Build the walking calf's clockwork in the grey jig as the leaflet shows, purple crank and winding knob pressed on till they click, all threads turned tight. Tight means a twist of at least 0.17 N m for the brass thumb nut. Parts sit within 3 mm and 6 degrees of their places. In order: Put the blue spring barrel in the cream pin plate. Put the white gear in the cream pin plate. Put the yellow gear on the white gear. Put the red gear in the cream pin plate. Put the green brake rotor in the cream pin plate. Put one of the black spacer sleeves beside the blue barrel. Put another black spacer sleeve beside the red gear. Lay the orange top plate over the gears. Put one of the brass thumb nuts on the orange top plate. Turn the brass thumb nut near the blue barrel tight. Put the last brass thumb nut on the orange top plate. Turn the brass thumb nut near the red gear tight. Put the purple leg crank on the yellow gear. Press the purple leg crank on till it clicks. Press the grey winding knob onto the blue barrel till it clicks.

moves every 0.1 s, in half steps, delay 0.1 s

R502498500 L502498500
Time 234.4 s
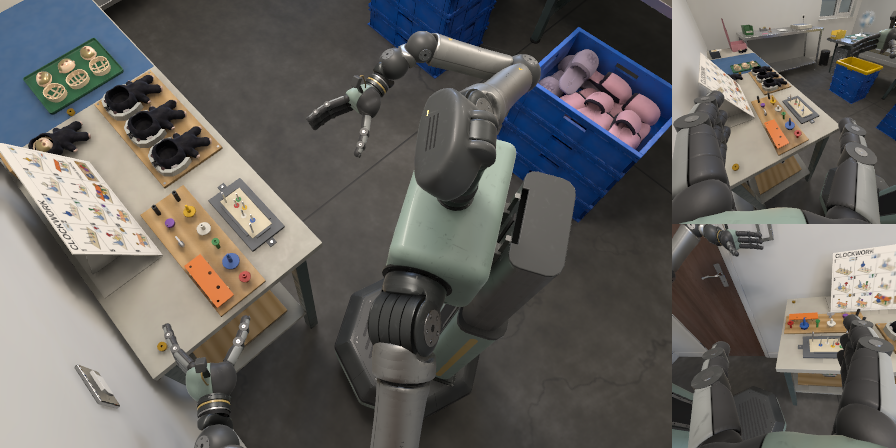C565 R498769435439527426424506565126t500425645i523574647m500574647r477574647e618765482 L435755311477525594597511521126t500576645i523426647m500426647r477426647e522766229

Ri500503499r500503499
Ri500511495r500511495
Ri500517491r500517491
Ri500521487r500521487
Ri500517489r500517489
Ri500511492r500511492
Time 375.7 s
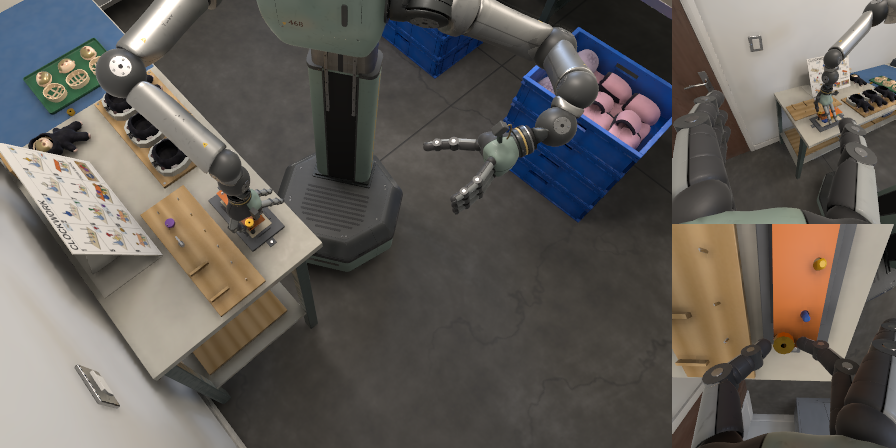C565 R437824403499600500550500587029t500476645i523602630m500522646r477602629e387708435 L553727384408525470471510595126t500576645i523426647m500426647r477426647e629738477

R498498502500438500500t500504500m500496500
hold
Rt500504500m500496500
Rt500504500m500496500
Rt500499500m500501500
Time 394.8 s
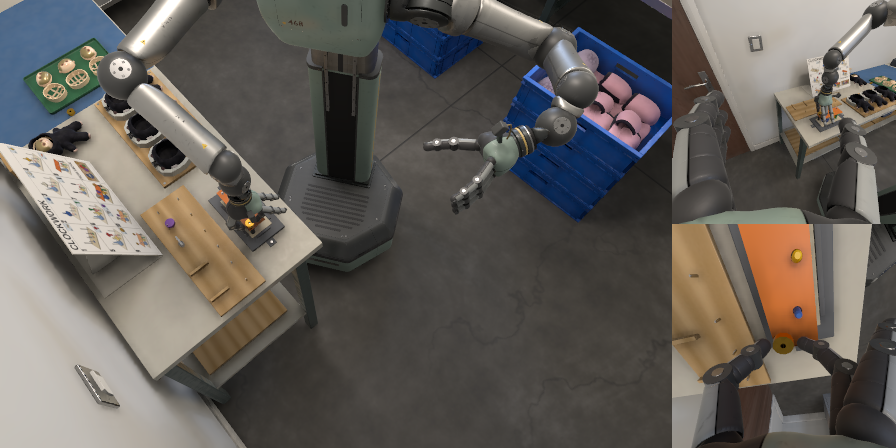C565 R437824403499600500571501571030t500475645i523600632m500523647r477597634e386711436 L553727384408525470471510595126t500576645i523426647m500426647r477426647e628738477

R498498502500422500500t500504500i500503497m500496500r500505495e512478490
R498498502500460500500t500506500i500502498m500495500
R498498502500490500500
Rt500506500m500495500
Rt500501500m500498500
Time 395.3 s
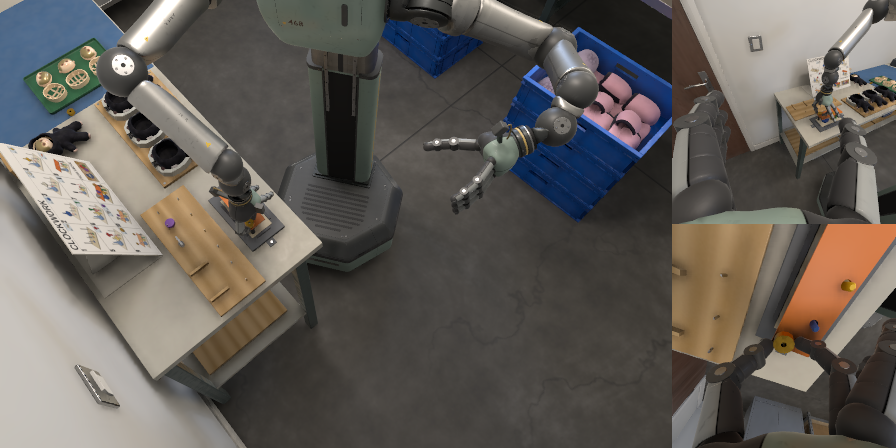C565 R437824403499600500532500595022t500480645i523603629m500519647r477598633e388708435 L553727384408525470471510595126t500576645i523426647m500426647r477426647e628738477

Rt500510496i500497503m500485494r500503498
Rt500518491i500494505m500472486r500499500
Rt500524488i500494505m500464480r500496503
Ri500494505r500494505
R500498504t500523489i500494505r500493505
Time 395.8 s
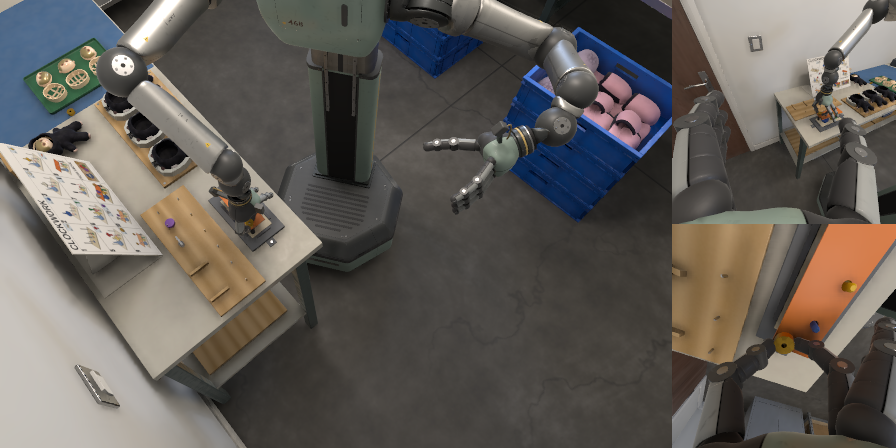C565 R437825403499600500532500595017t500482644i523598633m500517646r477596634e388708435 L553727384408525470471510595126t500576645i523426647m500426647r477426647e628738477

R500498504500524500500i500494505r500493505
R500498502498568500500i500493505r500494504
R498498502498574500500r500494504
R498498504500540498500
hold
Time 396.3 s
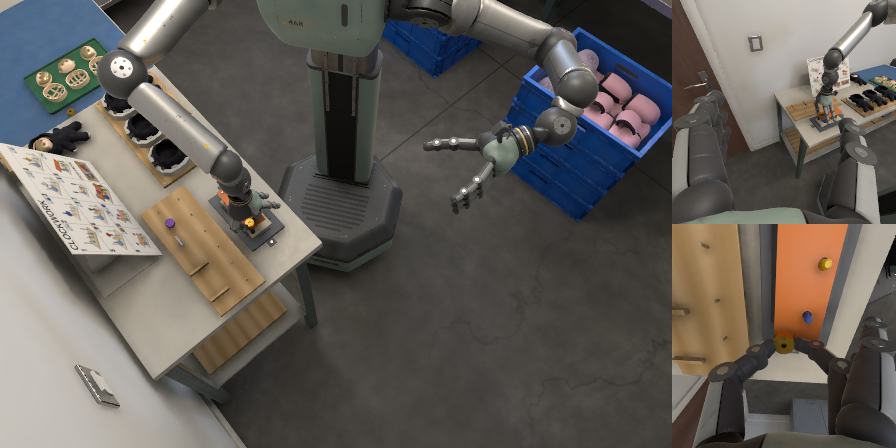C565 R437825403499600500567501574017t500482644i523589640m500517646r477586642e386711436 L553727384408525470471510595126t500576645i523426647m500426647r477426647e628738477

R498498502500502500500i500498501
hold
Ri500498501
Ri500497502
hold
hold
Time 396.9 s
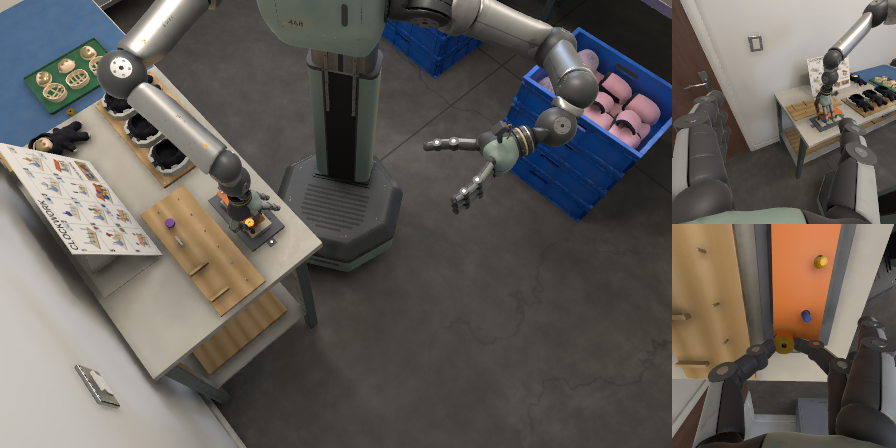C565 R437825403499600500567500574017t500482644i523585642m500517646r477585642e386711436 L553727384408525470471510595126t500576645i523426647m500426647r477426647e628738477

R498498502498546500500
R498496502498584500500i500501499e494514506
R500496504500564500500
R500496504500522500500
R500498502i500498501
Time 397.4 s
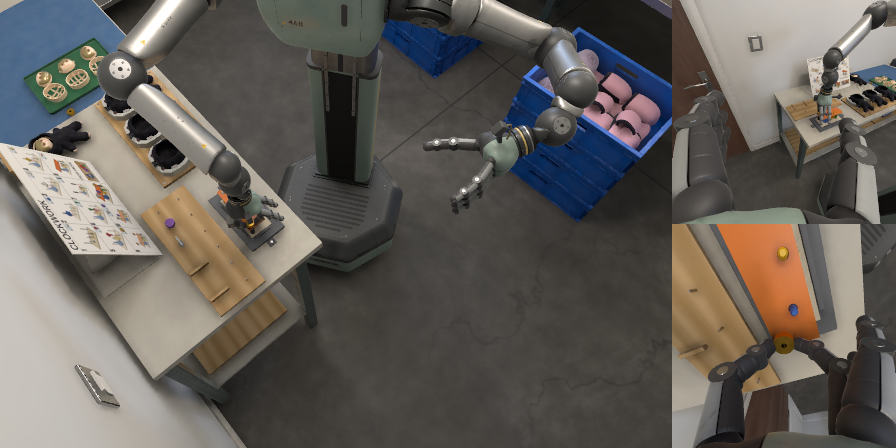C565 R437824403499600500591501541017t500482644i523585642m500517646r477585642e385713437 L553727384408525470471510595126t500576645i523426647m500426647r477426647e628738477

R498498502500502500500
hold
Ri500497501
hold
hold
R498498504498546500500i500497501
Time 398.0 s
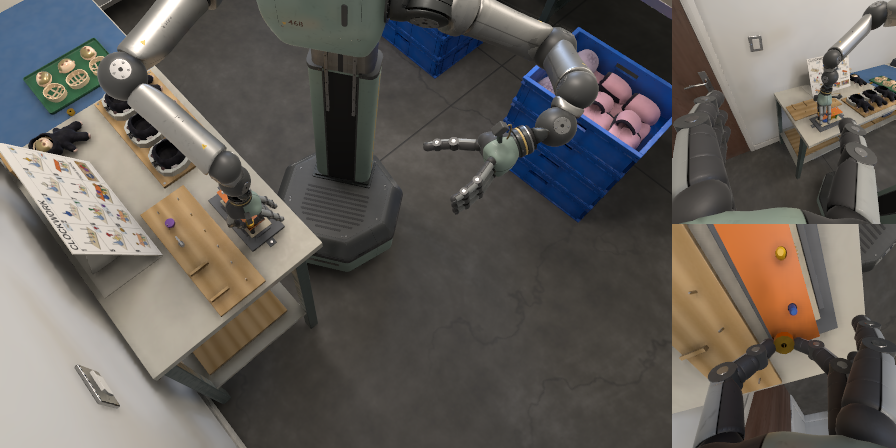C565 R437824403499600500591501541017t500482644i523581644m500517646r477585642e386714437 L553727384408525470471510595126t500576645i523426647m500426647r477426647e628738477

R498498504498584500500
R496500506500562500500
hold
hold
R498500510500502500500
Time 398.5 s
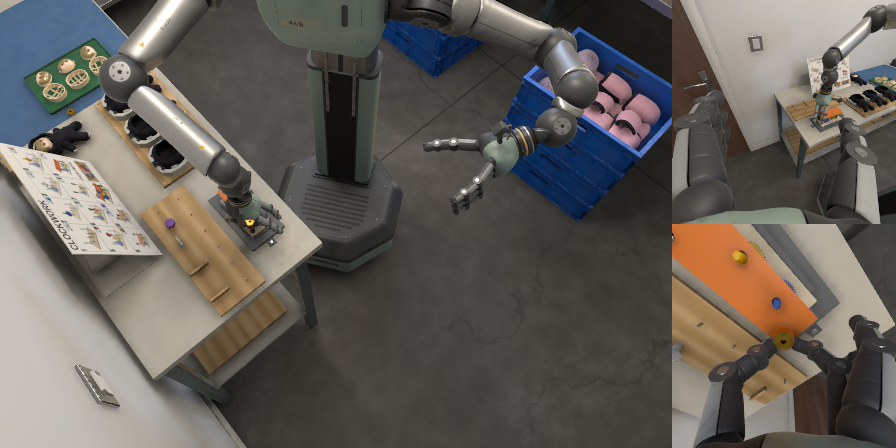C565 R438824402499600500600501502014t500483644i523579645m500515645r477585642e385717438 L553727384408525470471510595126t500576645i523426647m500426647r477426647e628738477

hold
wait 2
R496502510502500500500t500511496m500482493
Rt500499500m500499500
Rm500501500
hold
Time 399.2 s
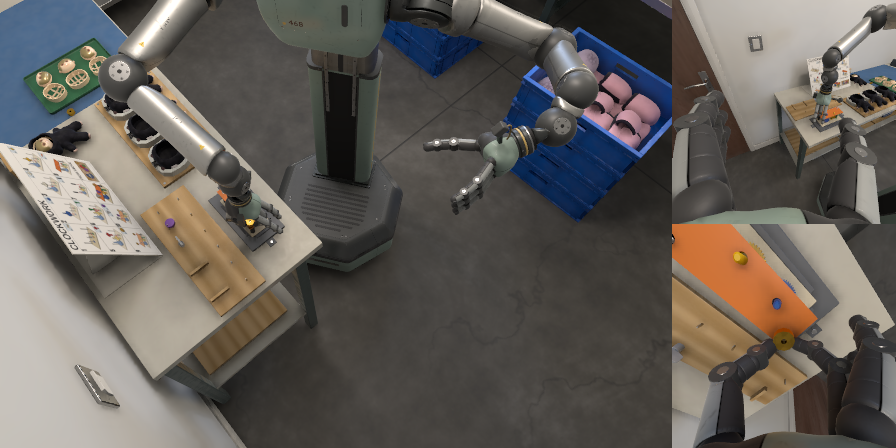C565 R438824402499600500600501501018t500482644i523579645m500517646r477585642e384717438 L553727384408525470471510595126t500576645i523426647m500426647r477426647e628738477

Rt500500499m500499499
Rt500500499m500499499
Rt500496500i500502499m500502499r500501499
Rt500494500i500512494m500505500r500509494
Rt500493500i500514492m500506500r500510493
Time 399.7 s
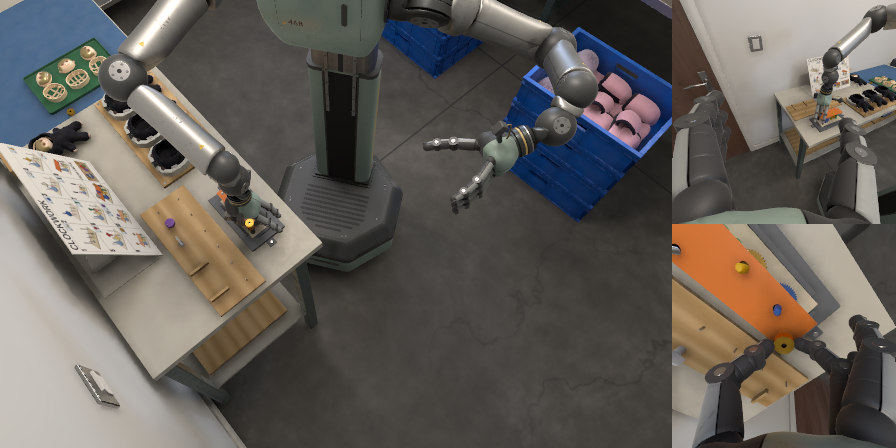C565 R437824403499600500600501501023t500479644i523579644m500519646r477585642e384717439 L553727384408525470471510595126t500576645i523426647m500426647r477426647e628738477

Rt500496501i500514492m500504501r500511492
R498500502500480500500t500500501i500513491m500500501r500510492
R498500502500442500500i500510492r500508493
R500500502500414500500e508476490
R500500502500406500500i500504497r500503497
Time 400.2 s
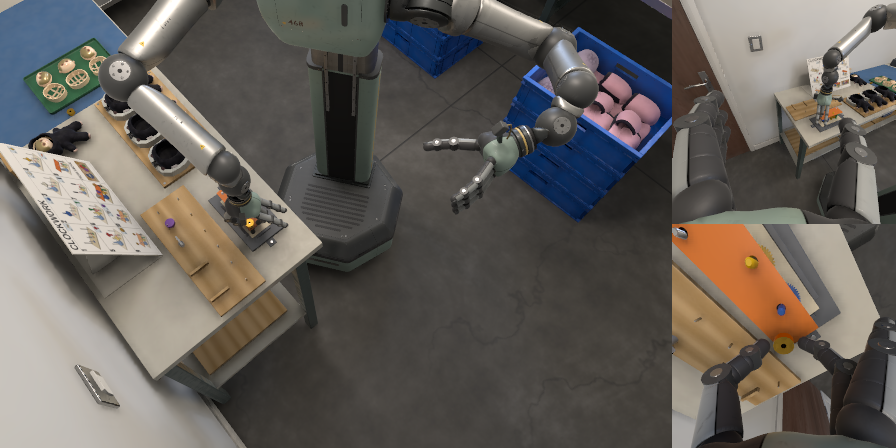C565 R437824403499600500596501529031t500475645i523599632m500523647r477600631e385714437 L553727384408525470471510595126t500576645i523426647m500426647r477426647e628738477

R500498502500428500500t500503500m500497500
R500498502500464500500t500505500m500495500
Rt500505500m500495500r500501500
Rt500505500m500495500
Rt500501500m500499500
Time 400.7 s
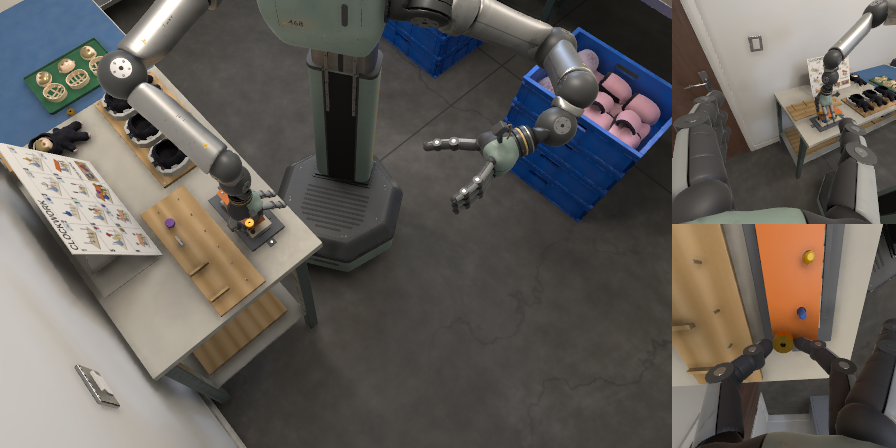C565 R438824403499600500575501566022t500479645i523602629m500519647r477603628e386712436 L553727384408525470471510595126t500576645i523426647m500426647r477426647e628738477

Rt500509496i500497502m500486494r500497503
Rt500518492i500494505m500473487r500495504
Rt500525488i500494505m500465480r500493506
Rt500523489i500494505r500494505
Rt500524489i500494505m500466481r500494505
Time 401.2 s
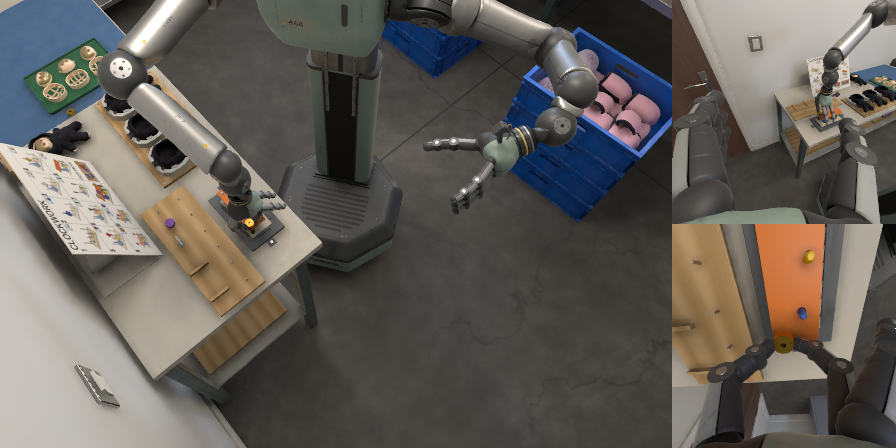C565 R438824403499600500576501565017t500481644i523598633m500516646r477599633e386712436 L553727384408525470471510595126t500576645i523426647m500426647r477426647e628738477

R498498502500524500500i500493505r500494505
R498496502500568500500i500493504r500494504
R498496502498574500500i500493504e494512506
R498496502498540500500i500493504r500496502
R498498502500510500500i500493504r500495503
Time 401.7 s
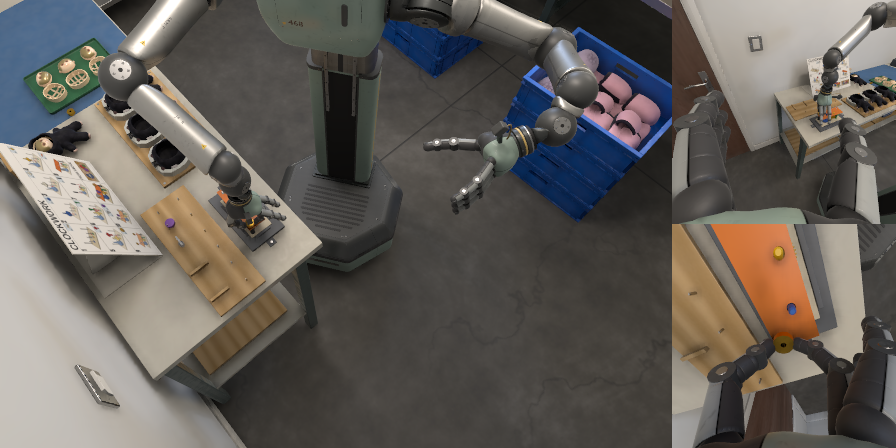C565 R437824403499600500594501535017t500482644i523588640m500516646r477590639e385714437 L553727384408525470471510595126t500576645i523426647m500426647r477426647e628738477

R498498502500502500500i500493504r500494503
Ri500494503r500494503
hold
Rr500495502
hold
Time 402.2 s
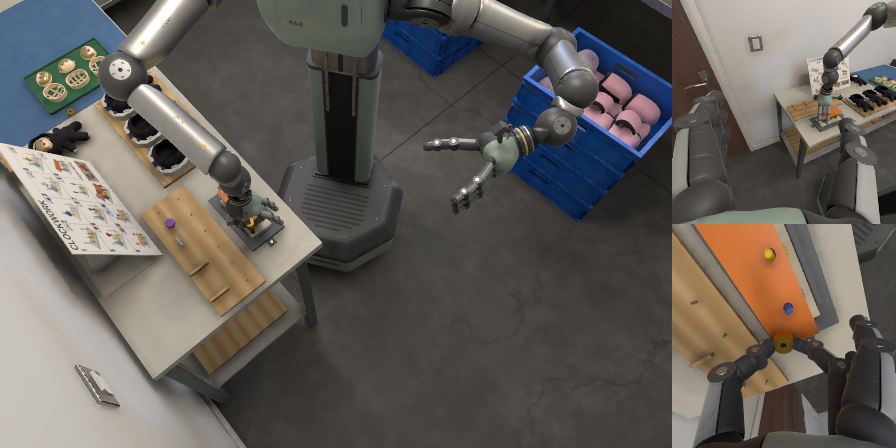C565 R437824403498600500595501531017t500482644i523579645m500516646r477580644e385714437 L553727384408525470471510595126t500576645i523426647m500426647r477426647e628738477

hold
R498498502500530500500
R498498502500554498500
R498498502498542498500
hold
hold
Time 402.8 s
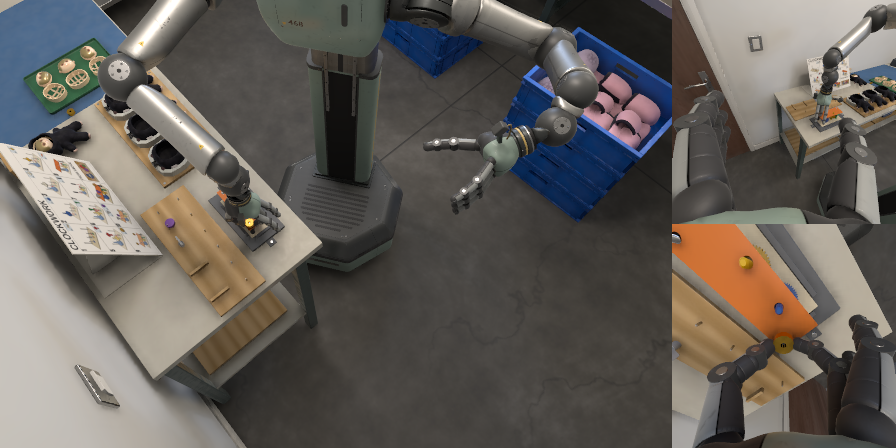C565 R437824403499600500600501505017t500482644i523579645m500516646r477579644e384716439 L553727384408525470471510595126t500576645i523426647m500426647r477426647e628738477

R500498504500502500500
hold
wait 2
Rt500512495m500481492
Rt500499500m500499500
Rm500501500
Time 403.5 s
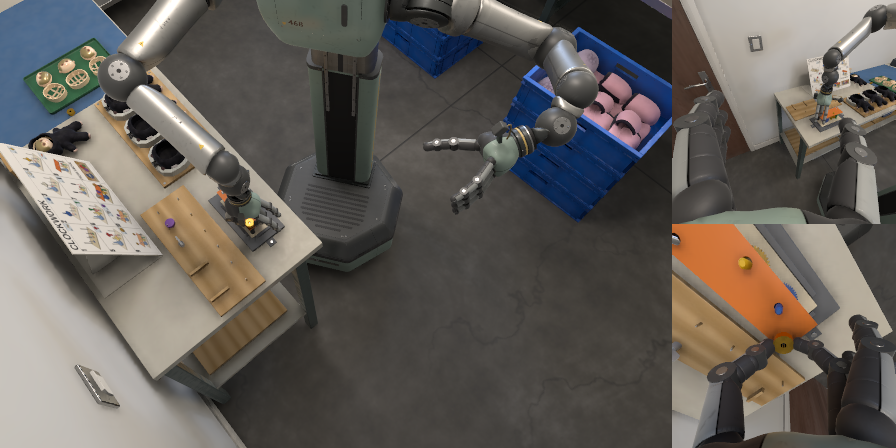C565 R437824403499600500600501505019t500481644i523579645m500517646r477579644e384716439 L553727384408525470471510595126t500576645i523426647m500426647r477426647e628738477

hold
Rt500500499
Rm500500499
Rt500496500i500502499m500504500r500502499
Rt500494500i500512493m500506500r500512494
Rt500494500i500516491r500514492
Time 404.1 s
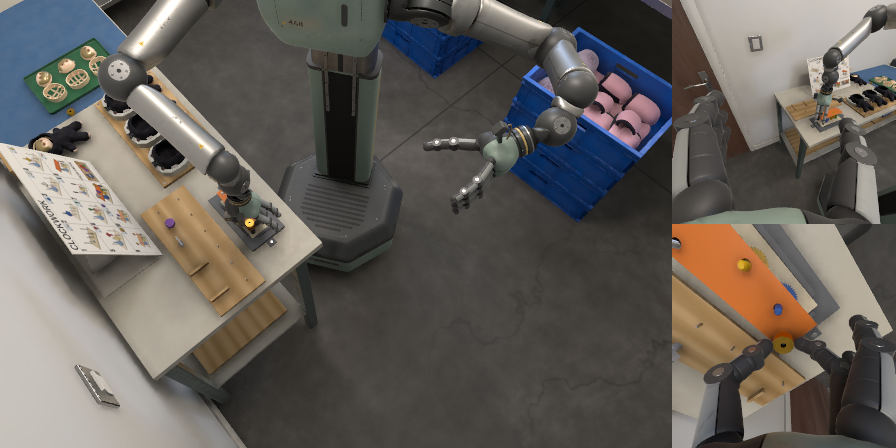C565 R437824403499600500600501505028t500476644i523581643m500522646r477582643e384717439 L553727384408525470471510595126t500576645i523426647m500426647r477426647e628738477

Rt500497500i500516490r500514492
R498488502i500512491m500501500r500513491
R498470502i500509493r500510492
R498448502i500506495
R498428502r500503497
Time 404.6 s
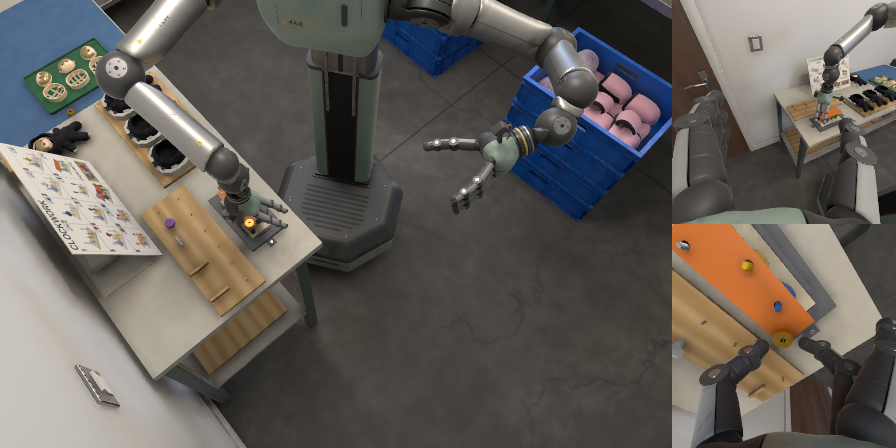C565 R437818403499600500600501505034t500473644i523602630m500525646r477599632e383713439 L553727384408525470471510595126t500576645i523426647m500426647r477426647e628738477

R500418502i500501499r500504496e498440494
R500418504i500503498r500504496e500426492
R498428502e502432496 Le502496498
R498446502i500502498e506444498
R498468504e508462498
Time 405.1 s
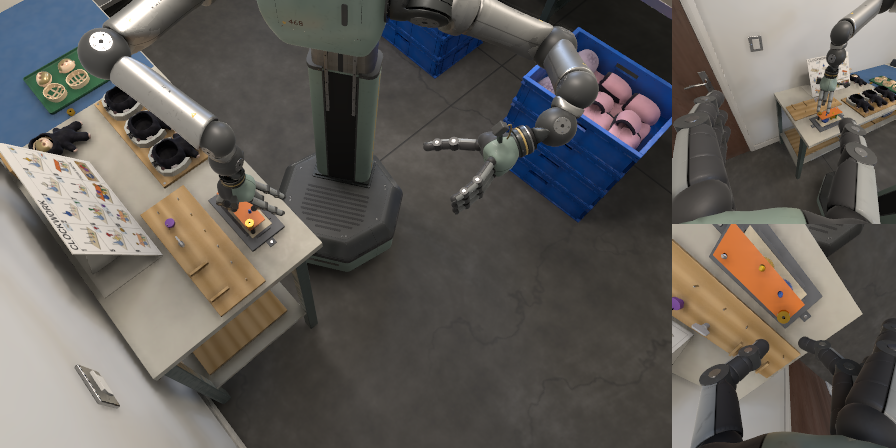C565 R437799403499600500600501504034t500473644i523603629m500525646r477598633e382697439 L554727384408525470471510595126t500576645i523426647m500426647r477426647e629737478

R498484502
Rr500504496
hold
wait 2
Rr500504496
hold
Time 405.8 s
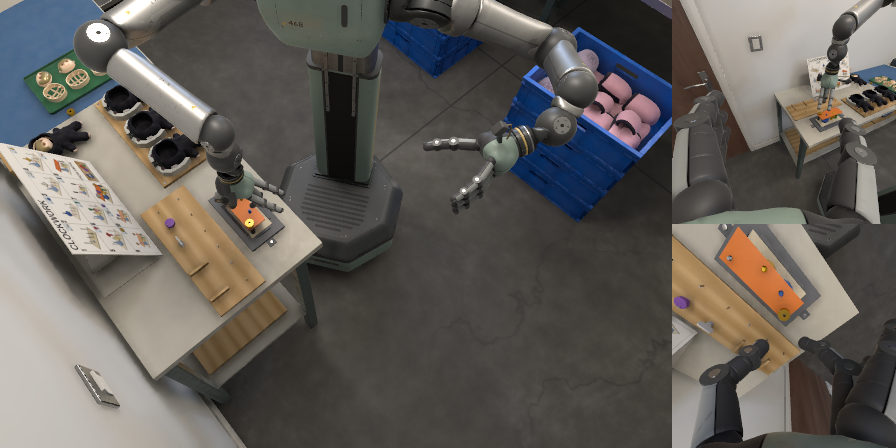C565 R437797403499600500600501505034t500473644i523603629m500525646r477598633e382694439 L553727384408525470471510595126t500576645i523426647m500426647r477426647e629738477

hold
Rr500506494 B499498500
B495492500
Rr500504496 B489484500
R496498506500500500500r500504496 B483476500
B478469500
Rr500504496 B474462500
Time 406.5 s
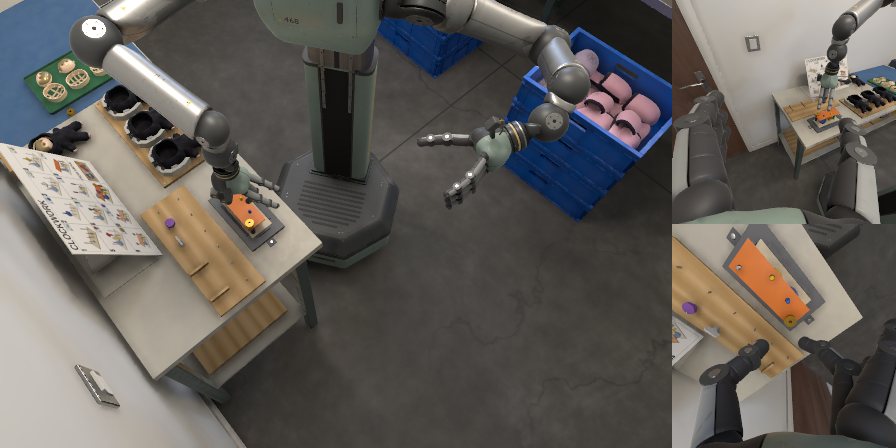C565 R433797408499600500600501505034t500473644i523603629m500525646r477598633e377694445 L549727389408525470471510595126t500576645i523426647m500426647r477426647e624738483

B470456500
B466451500
B464448499
R498498504r500504496 B462445499
B462444500
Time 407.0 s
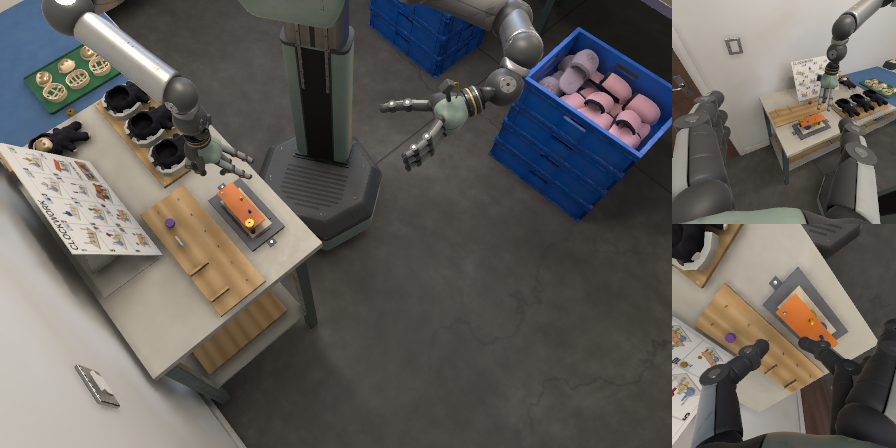C565 R413797431499600500600501504034t500473644i523603629m500525646r477598633e357694467 L529727412408525470471510595126t500576645i523426647m500426647r477426647e604738505

B462444500
B462445500
Rr500504496 B464449500
B467452500
B470456499
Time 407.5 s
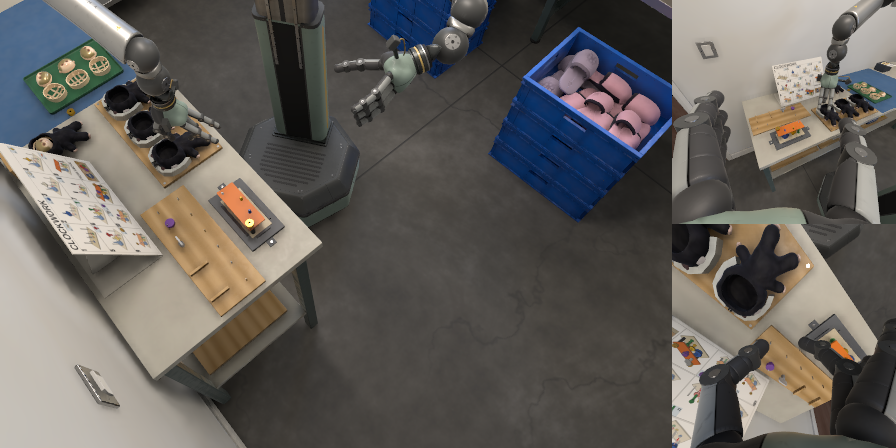C565 R386797461499600500600501504034t500473644i523603629m500525646r477598633e329694499 L502727442408525470471511595126t500576645i523426647m500426647r477426647e575738537

B475463499
Rr500504496 B479469500
B483476500
B489485500
B495492500
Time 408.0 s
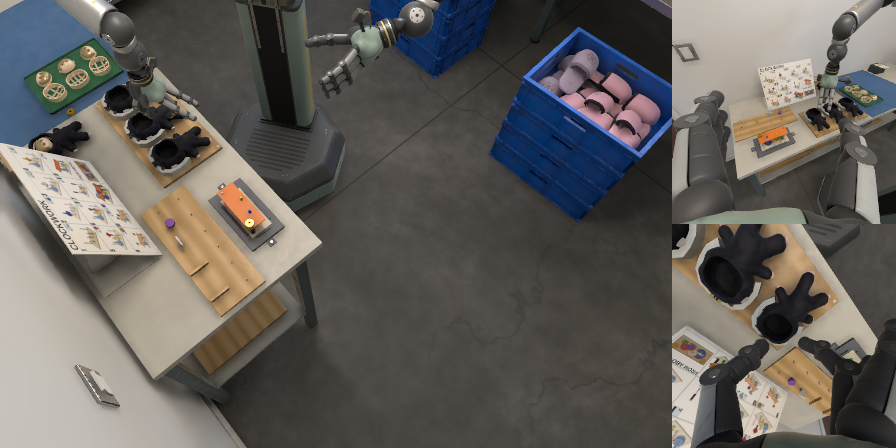C565 R371797477499600500600501504034t500473644i523603629m500525646r477597634e316694513 L487726458408526470472511595126t500576645i523426647m500426647r477426647e563738550

Rr500504496
hold
hold
hold
Rr500504497
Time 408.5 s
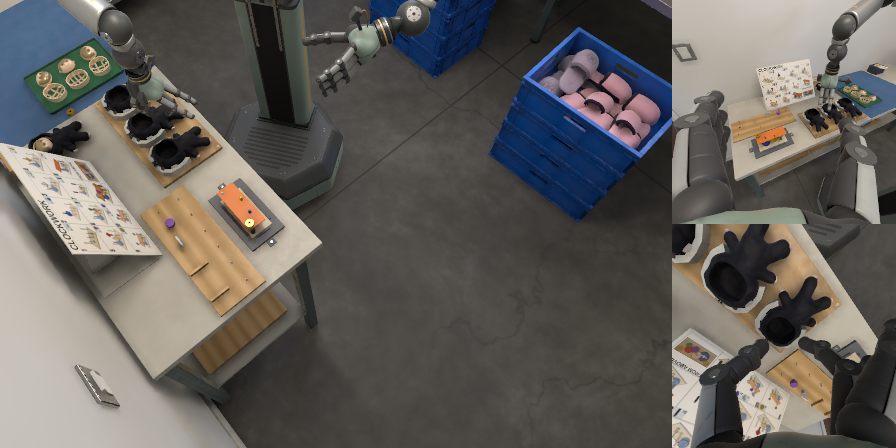C565 R371797477499600500600501504034t500473644i523603629m500525646r477597634e316694513 L487727458408525470472510595126t500576645i523426647m500426647r477426647e562738551

hold
hold
Rr500504496
hold
Rm500501500r500504497
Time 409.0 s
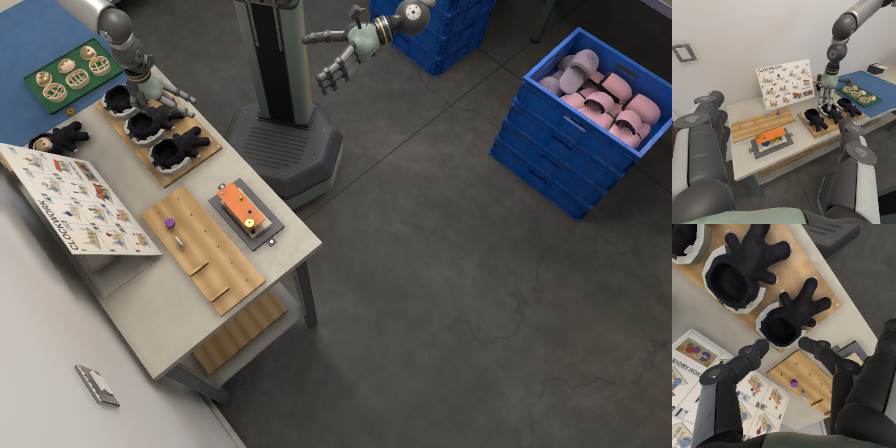C565 R371797477499600500600501504034t500473644i523603629m500525646r477600632e316694513 L487727458408525470472510595126t500576645i523426647m500426647r477426647e562738551

R484502509498498498500r500502498
R463508517496494498500r500504496
R437514528494490496500r500502498
R417520535492486496500
R407524539490484494500
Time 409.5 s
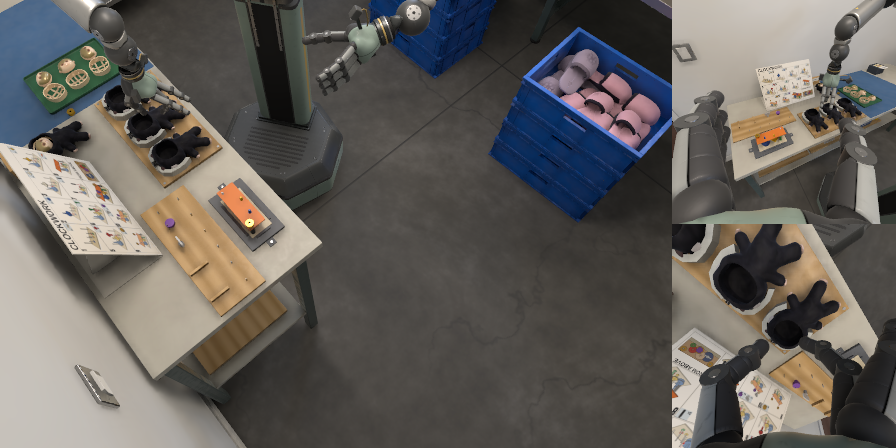C565 R362799481501600497600499510035t500473644i523603629m500525646r477603629e304696523 L487727458408525470472510595126t500576645i523426647m500426647r477426647e562738551

R403524539490484494500e425508596
R403524541490484494500
R405524539488484494500
R405526541490484494500
R403524539490484494500
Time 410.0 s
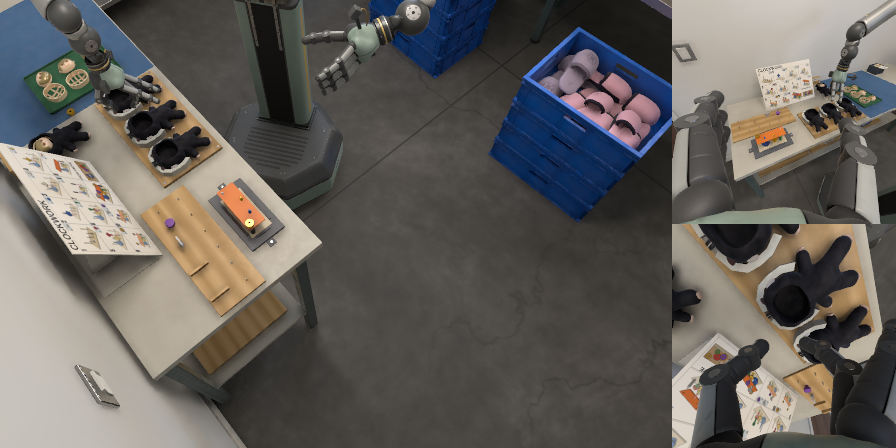C565 R339806490507599489597496523035t500473644i523603629m500525646r477603629e289699546 L487727458408525470472510595126t500576645i523426647m500426647r477426647e562737551

R405524539490484494500
R405526541490484494500
R405524539490484494500
R403524539488484496500
R405524539488484496500
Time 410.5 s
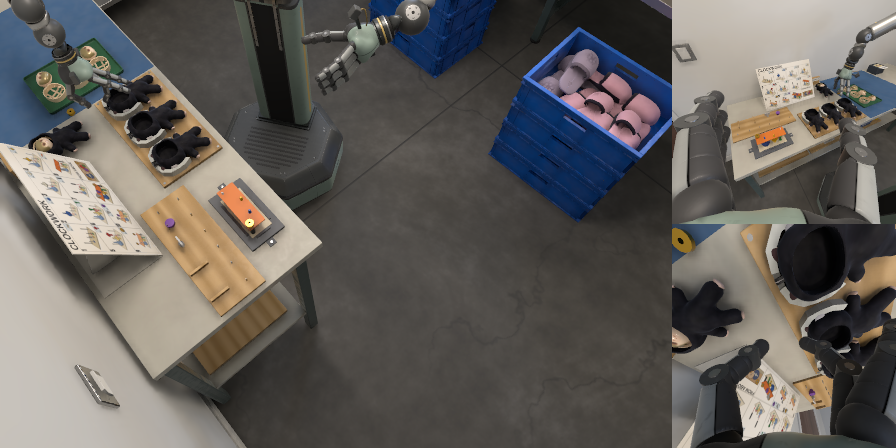C565 R310813501516597481592493539035t500473644i523603629m500525646r477603629e282704578 L487727459408525470472510595126t500576645i523426647m500426647r477426647e562737551

R403526541490484494500
R405524539490484494500
R405526539490484496500
R419536535490486496500
R437552526492488496500
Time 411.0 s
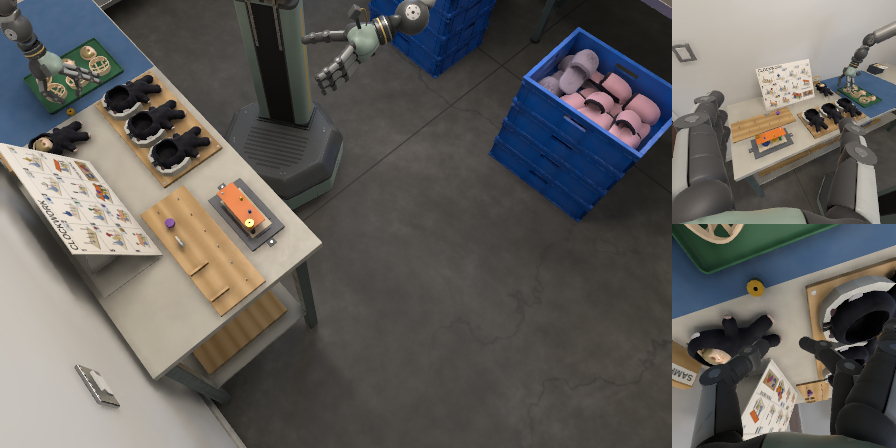C565 R285821511524594474584493553035t500473644i523603629m500525646r477603629e282706587 L486727459408525470472510595126t500576645i523426647m500426647r477426647e562737551

R462556515
R488548506498498500500
R500530502
hold
hold
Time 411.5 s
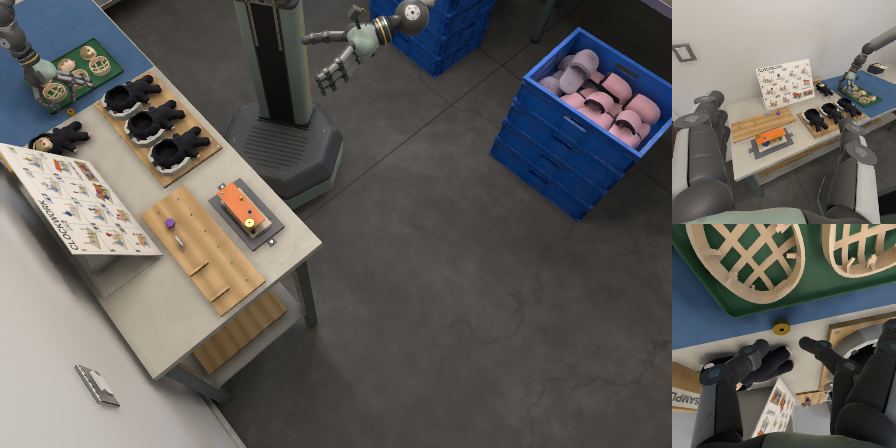C565 R278833513527592473582493557035t500473644i523603629m500525646r477603629e282710581 L486727458408526470472510595126t500576645i523426647m500426647r477426647e562737551

R502498502
hold
hold
hold
hold
hold
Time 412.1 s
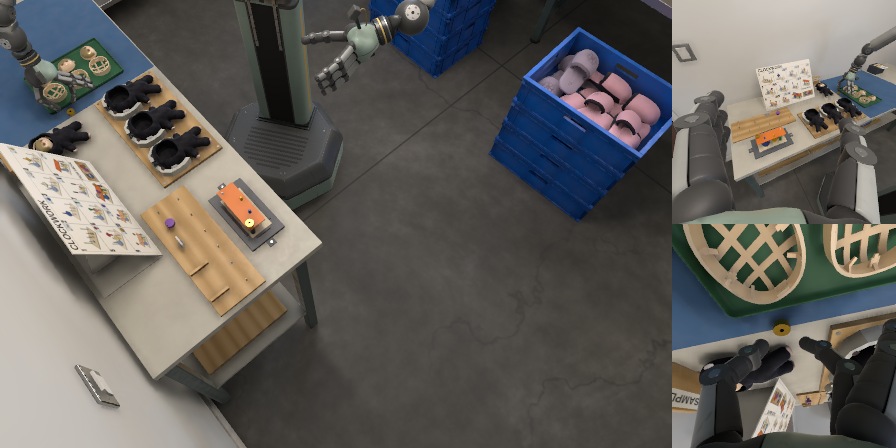C565 R278833513527592473582493557035t500473644i523603629m500525646r477603629e282710581 L486727458408525470472510595126t500576645i523426647m500426647r477426647e562737551

hold
hold
R502498502
hold
R502498500
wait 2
R504512496e502512492
R506526492e504522486
R504534496
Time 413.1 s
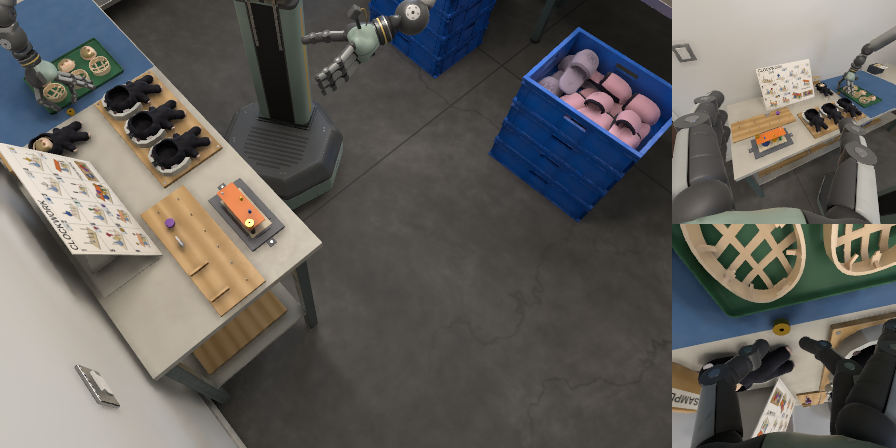C565 R278834513526592472582493557035t500473644i523603629m500525646r477603629e282711580 L487727459408525470472510595126t500576645i523426647m500426647r477426647e562737551

R502532498m500499500
R500520500t500504500m500495500
hold
Rt500503501m500495500
Rt500504501m500495500
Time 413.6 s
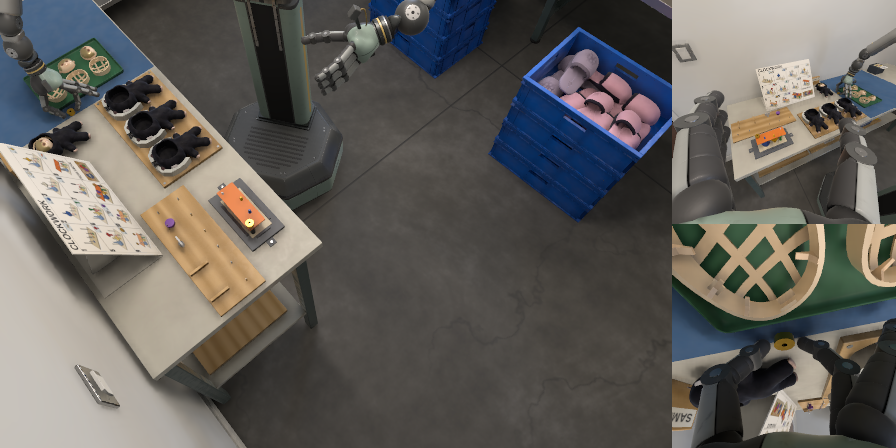C565 R279840512526592472582494557029t500475644i523603629m500522646r477603629e283715577 L486727458408525470472511595126t500576645i523426647m500426647r477426647e562738551

Rm500495500
Rt500505500m500495500
Rt500505500m500495500
Rt500503499i500499501m500496499r500499501
R502498504t500509497i500495504m500487495r500495504
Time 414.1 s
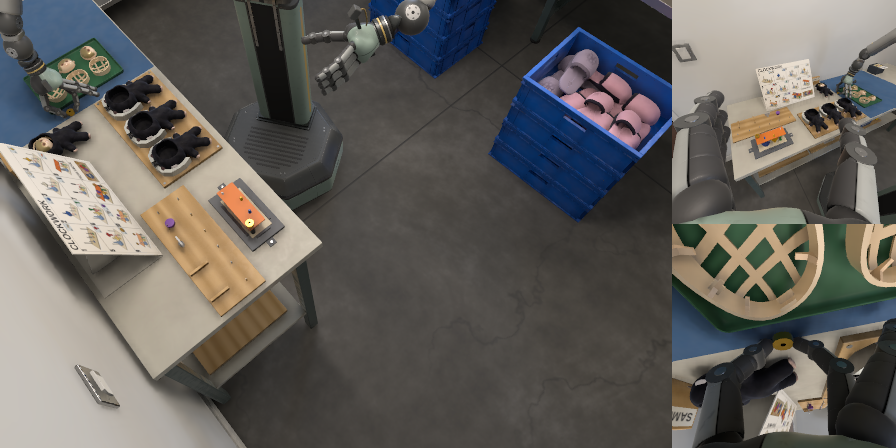C565 R279840512526592472582494557021t500479645i523603629m500517647r477603629e282715577 L487727458408525470472510595126t500576645i523426647m500426647r477426647e562738551

R502488504t500514494i500494505m500479490r500494505
R502474502i500494505m500480491r500494505
R502452500t500508497i500494505m500488495r500494505
R500436502t500506498i500494505m500491497r500494505
R500418502i500493505r500493505
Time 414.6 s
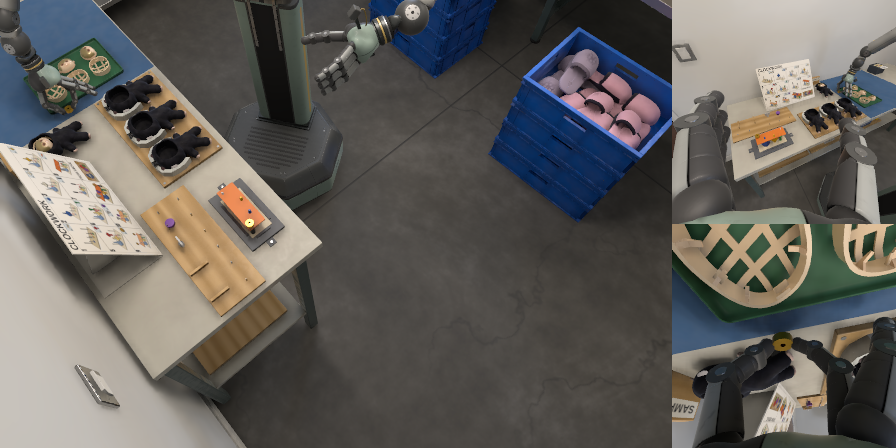C565 R279833512526592472582494557019t500480645i523595635m500516646r477595635e282711583 L486727458408525470472510595126t500576645i523426647m500426647r477426647e562738551

R502408502i500493504r500493504
R502402502t500508497i500494504m500488495r500493504
R502406502t500510497i500494504m500485494r500493504
R500414502t500511496i500493504m500483493r500493504
R500426502t500513495i500497502m500481492r500493504
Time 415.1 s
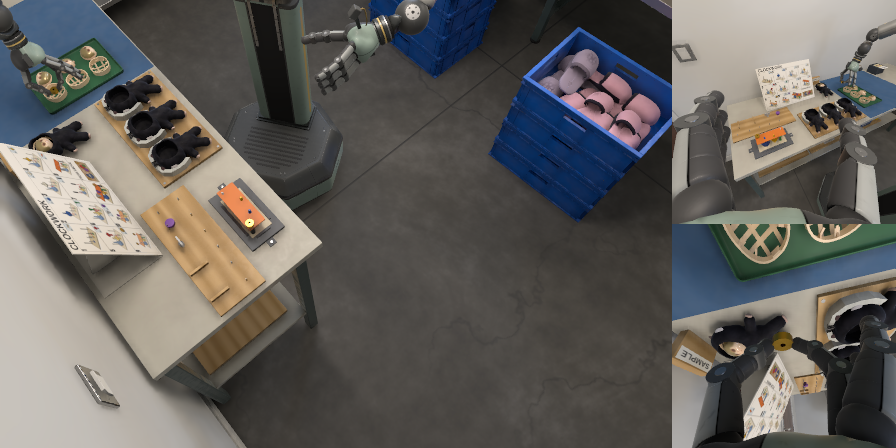C565 R279809512526592472582494557019t500480645i523586642m500516646r477585642e282705595 L486727459408525470472510595126t500576645i523426647m500426647r477426647e562738551

R500442502t500514495m500479491
R502462502t500515494i500499500m500478490
R500480500t500516494i500500499
Ri500500499r500499500
Ri500497501m500478490
